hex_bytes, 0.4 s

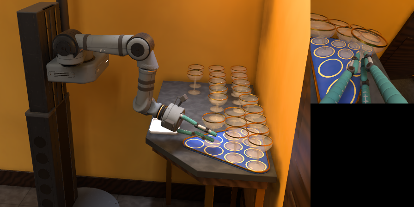R 223 730 1349, 89 28 -36, 3 -83 -55, 15. Base. Camera 801, 0 40 91, 100 -1 0

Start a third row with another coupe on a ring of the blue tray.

77870B89C800800800EB1800800800
